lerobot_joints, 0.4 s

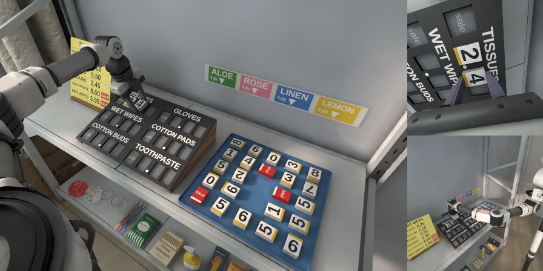R joints -75 91 89 69 83 77 -81, 776 396 105, 26 -9 -96, 97 -3 26, 45. Torso joints 576. Base. Camera 277 -149 567, 66 36 -66, 50 -87 2
{"j1.pos": -75.4, "j2.pos": 90.6, "j3.pos": 89.5, "j4.pos": 68.9, "j5.pos": 82.8, "j6.pos": 76.5, "j7.pos": -80.7, "grip.pos": 41, "t1.pos": 575.9, "forward.pos": 0.0, "left.pos": 0.0, "turn_left.pos": 0.0}

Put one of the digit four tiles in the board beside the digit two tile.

{"j1.pos": -77.7, "j2.pos": 90.5, "j3.pos": 90.5, "j4.pos": 74.3, "j5.pos": 86.4, "j6.pos": 71.9, "j7.pos": -84.6, "grip.pos": 55, "t1.pos": 575.9, "forward.pos": 0.0, "left.pos": 0.1, "turn_left.pos": 0.0}
